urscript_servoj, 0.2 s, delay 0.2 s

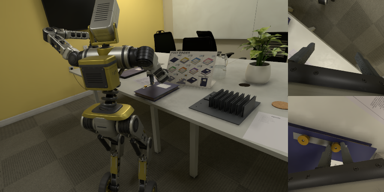R joints 48 8 -39 73 34 -108 125, 515 -101 48, -1 0 -100, 100 0 -1, 25. L joints -22 124 29 116 120 -79 38, 364 301 274, 0 0 -100, 0 100 0, 110. Torso joints 368. Base. Camera -817 -524 548, 85 33 -40, 31 -94 -10
servoj([0.8394, 0.1392, -0.6732, 1.2669, 0.5977, -1.8840, 2.1855]) # right
rq_move(197) # right
servoj([-0.3779, 2.1580, 0.5050, 2.0312, 2.0866, -1.3871, 0.6692]) # left
rq_move(0) # left
set_torso([0.368])
set_base([0.000, 0.000, 0.0000])

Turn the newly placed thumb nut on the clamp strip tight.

servoj([0.8143, 0.1061, -0.6140, 1.2682, 0.5305, -1.9061, 2.4349]) # right
rq_move(254) # right
set_base([0.000, 0.000, -0.0002])
